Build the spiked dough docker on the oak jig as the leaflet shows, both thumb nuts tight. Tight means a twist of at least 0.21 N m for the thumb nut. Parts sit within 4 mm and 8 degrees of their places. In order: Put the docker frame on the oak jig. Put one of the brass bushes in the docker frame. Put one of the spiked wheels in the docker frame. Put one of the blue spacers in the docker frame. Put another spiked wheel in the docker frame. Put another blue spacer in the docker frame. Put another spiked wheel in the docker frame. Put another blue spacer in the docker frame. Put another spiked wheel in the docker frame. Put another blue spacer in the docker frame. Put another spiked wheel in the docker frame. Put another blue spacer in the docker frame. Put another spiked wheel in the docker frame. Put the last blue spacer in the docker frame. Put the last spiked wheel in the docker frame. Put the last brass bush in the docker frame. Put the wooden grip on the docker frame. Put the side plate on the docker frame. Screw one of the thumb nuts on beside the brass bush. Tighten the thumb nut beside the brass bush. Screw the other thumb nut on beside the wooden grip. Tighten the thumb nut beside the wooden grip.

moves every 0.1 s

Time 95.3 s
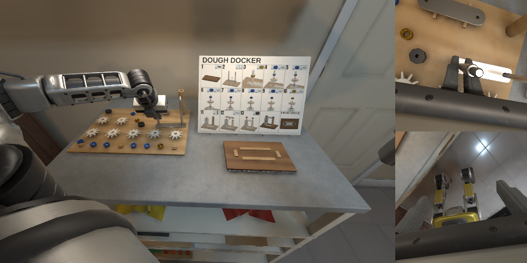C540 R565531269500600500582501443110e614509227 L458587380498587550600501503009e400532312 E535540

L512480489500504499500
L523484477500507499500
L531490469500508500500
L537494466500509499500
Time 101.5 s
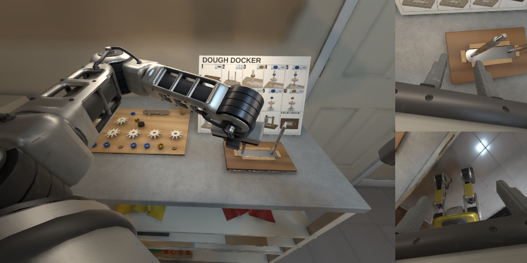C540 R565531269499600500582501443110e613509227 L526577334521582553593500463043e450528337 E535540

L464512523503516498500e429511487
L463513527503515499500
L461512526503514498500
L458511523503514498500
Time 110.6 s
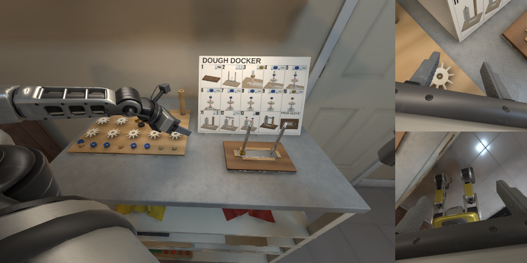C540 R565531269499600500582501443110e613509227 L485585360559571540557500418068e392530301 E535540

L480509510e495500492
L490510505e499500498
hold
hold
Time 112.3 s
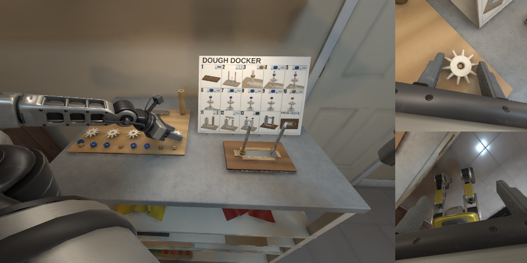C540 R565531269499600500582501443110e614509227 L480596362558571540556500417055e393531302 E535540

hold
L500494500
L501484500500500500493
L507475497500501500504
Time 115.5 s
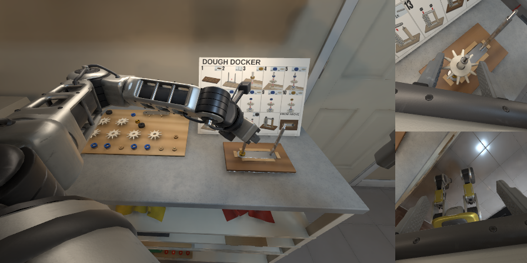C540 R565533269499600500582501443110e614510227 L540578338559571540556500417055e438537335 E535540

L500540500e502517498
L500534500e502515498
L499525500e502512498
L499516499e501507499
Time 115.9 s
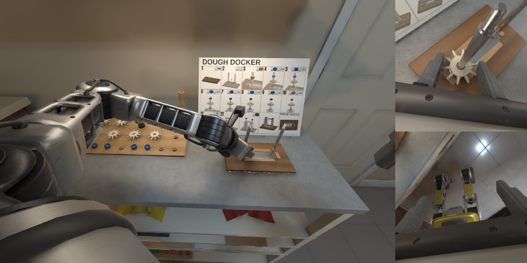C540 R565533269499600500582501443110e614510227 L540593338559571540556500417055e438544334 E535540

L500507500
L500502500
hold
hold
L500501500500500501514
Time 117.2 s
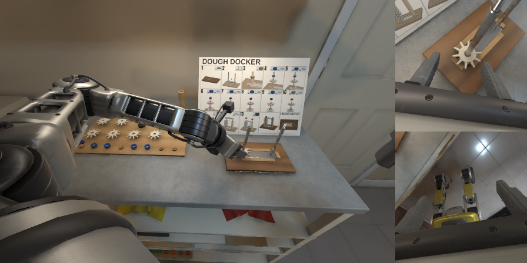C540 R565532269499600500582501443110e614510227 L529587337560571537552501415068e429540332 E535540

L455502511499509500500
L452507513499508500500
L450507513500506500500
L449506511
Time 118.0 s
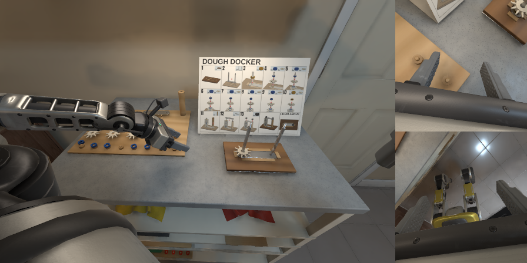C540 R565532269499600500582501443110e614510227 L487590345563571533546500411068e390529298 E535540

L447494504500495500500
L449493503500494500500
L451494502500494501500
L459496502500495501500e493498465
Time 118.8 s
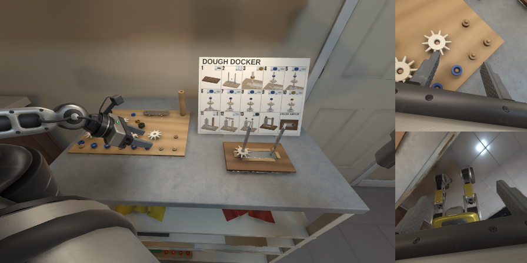C540 R565532269499600500582501443110e614510227 L455588346558571540557500418068e382525270 E535540

hold
hold
L499509500500499500463
L499517500
L500518500
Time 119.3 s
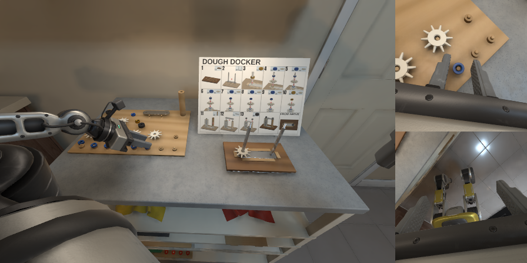C540 R565532269500600500582501443110e614510227 L455593346558571540557500418031e383525272 E535540

L500515500
L499509500
hold
hold
hold
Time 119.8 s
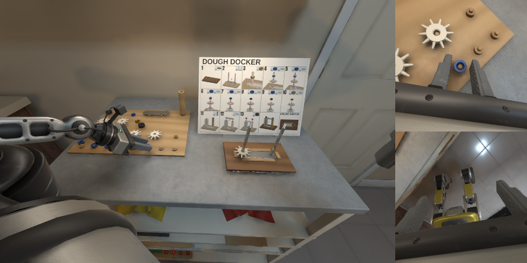C540 R565532269500600500582501443110e614510227 L455596347558571541557500418031e383525274 E535540

L500500500500500500481
hold
hold
hold
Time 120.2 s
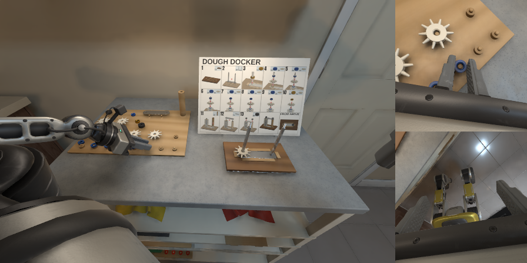C540 R565532269499600500582501443110e614510227 L455596347558571541557500418020e383525274 E535540

L501494500
L502484500
L510478502500502501500
L524478505500504500500
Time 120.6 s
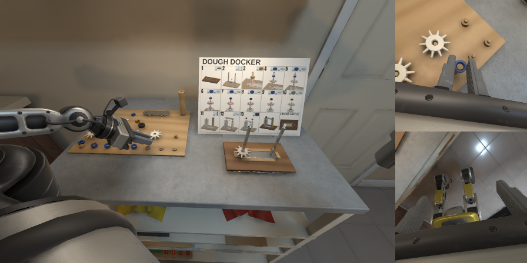C540 R565532269500600500582501443110e614510227 L458589347558571539556500417020e383524273 E535540

L538479507500505500500e504504526
L546480507500506500500
L549480506500506500500
L550481503500505500500
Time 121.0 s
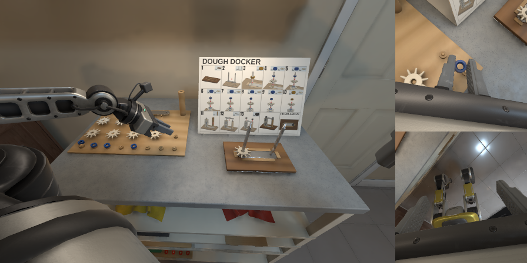C540 R565532269500600500582501443110e614510227 L479580350561571534548500412020e386526288 E535540

L550480499500504499500
L549480496500503499500
L549480493
L549479490
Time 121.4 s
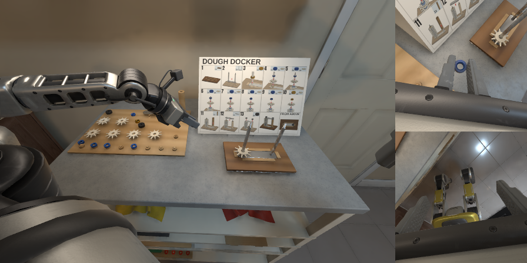C540 R565532269500600500582501443110e614510227 L501571348563571532545500411020e396530306 E535540

L548479489
L547480488500499500500e540502539
L548481488500497500500e545498538
L548481488500495500500
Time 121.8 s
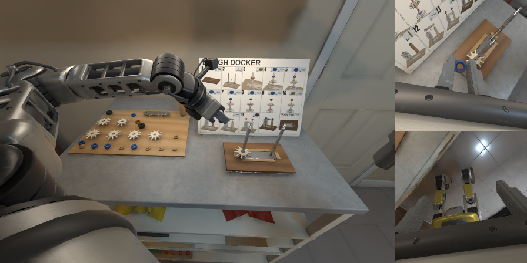C540 R565533269500600500582500443110e614510227 L522563343562571533548500412020e414532324 E535540

L546483489500494500500
L542486490500493499500
L533495492500494499500
L520505495501496500500
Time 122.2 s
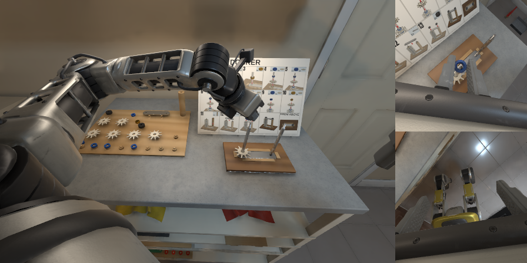C540 R565533269500600500582501443110e614510227 L539558339559571539556500417020e436532335 E535540

L509509498
L502505499
hold
hold
hold
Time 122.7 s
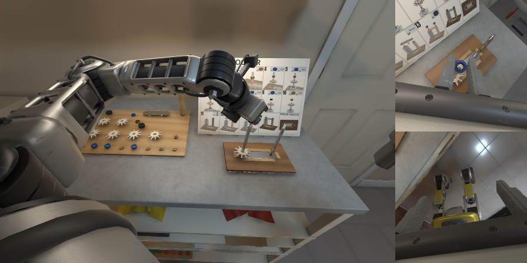C540 R565533269500600500582501443110e614510227 L540560338558571540556501417020e439533335 E535540

L500506500499500500500
L499512499
L499515500
L500515500
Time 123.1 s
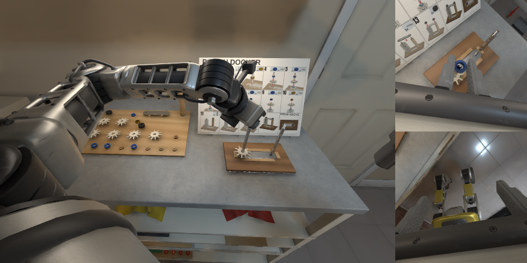C540 R565533269499600500582501443110e614510227 L540565338558571540556500417020e439535335 E535540

L500520500e499506499
L500525500e498508499
L500533499e499515498
L500539500e498517498
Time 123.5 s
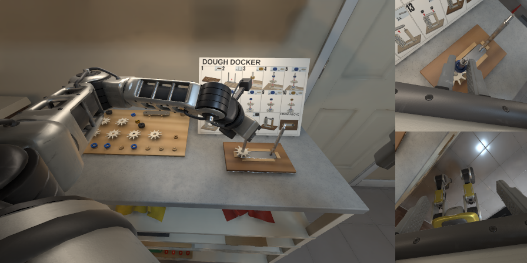C540 R565533269499600500582501443110e614510227 L540576338558571539556500417020e438539335 E535540

L500537500
L500531500
L500523499
L499515499
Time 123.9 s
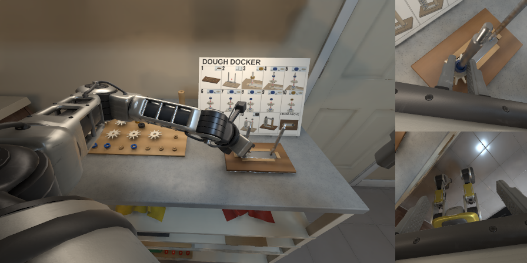C540 R565533269499600500582501443110e614510227 L540590338558571539556500417020e438545334 E535540

L499507500
L500503500
hold
hold
L500501500500500500540
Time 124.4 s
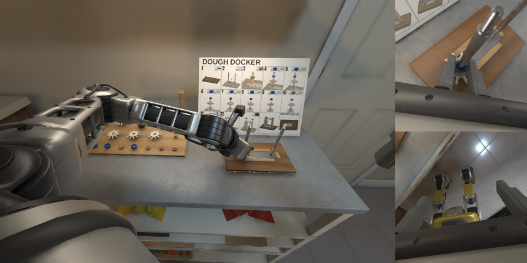C540 R565533269500600500582501443110e614510227 L540592338559571540556500417020e438546334 E535540

L500501500500500500540
L500501500500500500540
L500500500500500500512
hold
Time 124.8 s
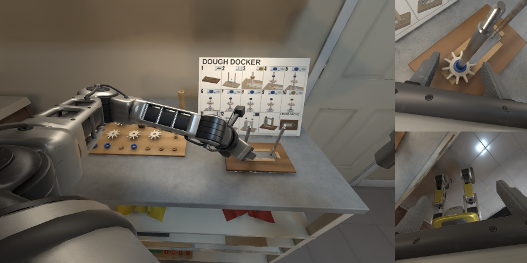C540 R565533269499600500582501443110e614510227 L540592338559571540556500417068e438547333 E535540

hold
L496494499
L490486496
L481485497
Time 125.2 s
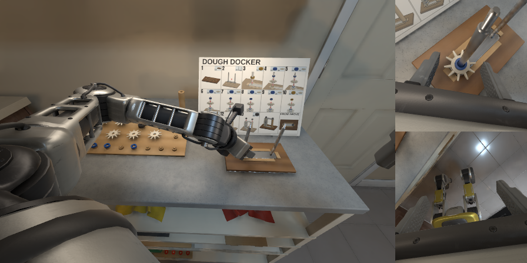C540 R565533269499600500582501443110e614510227 L538589337559571540556500417068e436545333 E535540

L470490505500501500500
L460498514500502500500
L455504520500502500500
L454507522500502500500
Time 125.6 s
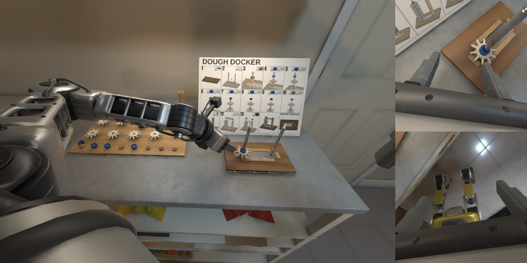C540 R565533269499600500582501443110e614510227 L521587342559571539555500416068e417540326 E535540

L453506521500503500500
L452505521
L451503520
L451500518
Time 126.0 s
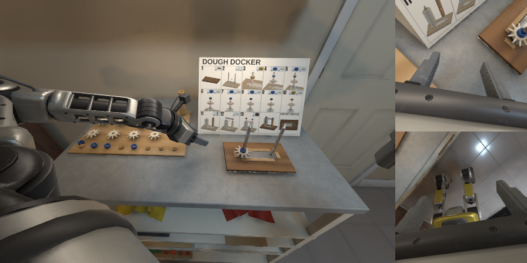C540 R565533269499600500582501443110e614510227 L500589352561570537552500415068e399533311 E535540

L450498517
L449498516500499501500e478487467
L449497515e482491468
L451497513500498500500e485493470
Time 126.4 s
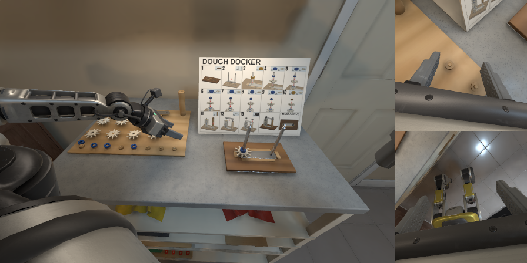C540 R565533269499600500582501443110e614510227 L480588358560571538553500415068e390527296 E535540

L453498512500498500500
L460501511500498500500
L472505507
L485506504
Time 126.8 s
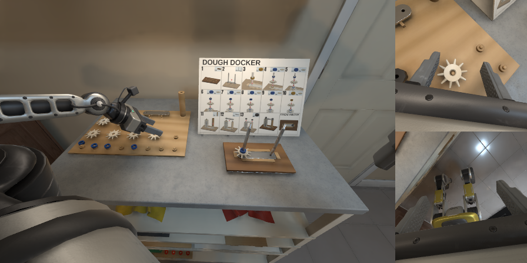C540 R565533269500600500582501443110e614510227 L460589363559571540556500417068e386527287 E535540

L494503502
hold
L500500500
hold
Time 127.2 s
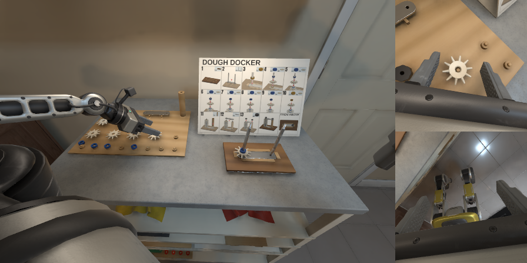C540 R565533269499600500582501443110e614510227 L458590364559571540556500417068e386527287 E535540

L500505500
L500513500
L500518500500499500500
L500518500
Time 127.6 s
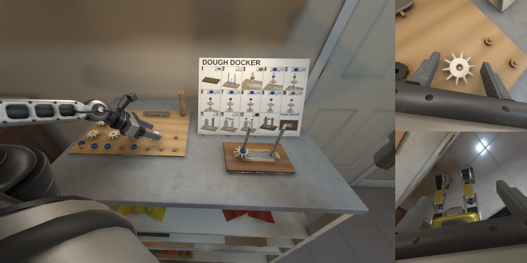C540 R565533269499600500582501443110e614510227 L458596363558571540557500418068e386527288 E535540

L500512500
L500505500
hold
hold
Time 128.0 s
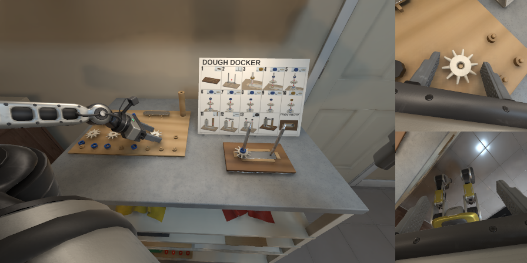C540 R565533269500600500582501443110e614510227 L458598363558571540557500418068e387527290 E535540

L500500500500500500481
hold
hold
hold
L500498500500500500493
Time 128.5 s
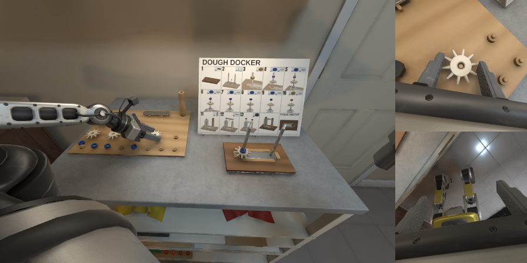C540 R565533269499600500582501443110e614510227 L458598363558571540557500418055e387527290 E535540

L501488500500500500504
L504478499
L517474495500501500500
L530474492e503500506
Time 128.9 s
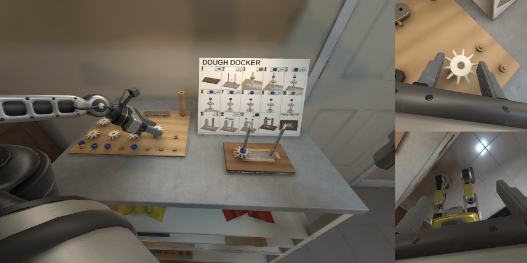C540 R565533269500600500582501443110e614510227 L463588362559571540556500417055e386526288 E535540

L540475490500501500500e505503512
L545476489500502500500e508505519
L546477488
L546477487
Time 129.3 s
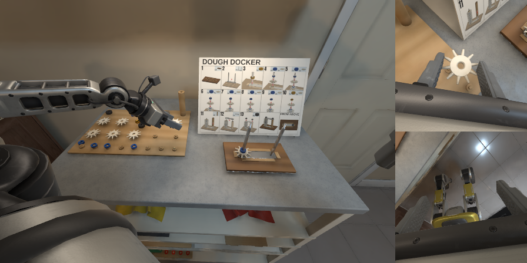C540 R565533269500600500582501443110e614510227 L483577357559571539554500416055e390527296 E535540

L547478486
L547479486
L547481486
L547481486
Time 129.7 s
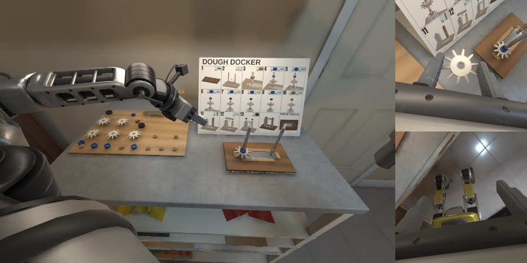C540 R565533269500600500582501443110e614510227 L504568351559571539555500416055e399532311 E535540

L547482485
L547483484e544503536
L547484484500499499500
L547485484
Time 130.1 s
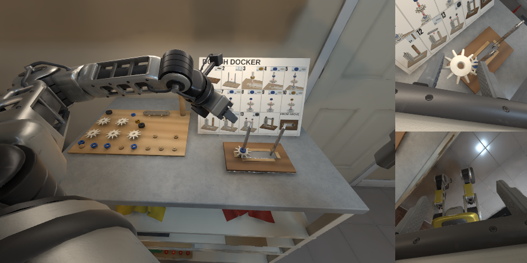C540 R565533269500600500582500443110e614510227 L525561344559571539555500417055e419534327 E535540

L544489484500499500500
L539494485500499500500
L526503490
L513511495
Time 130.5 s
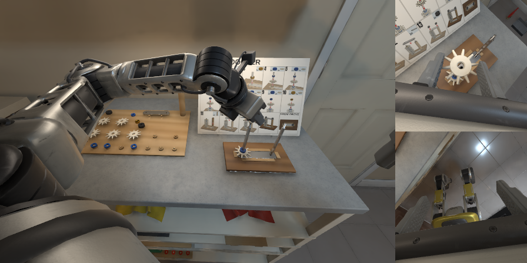C540 R565533269500600500582501443110e614510227 L539560339558571540556500417055e438534335 E535540

L505509498
hold
hold
hold
L499506500
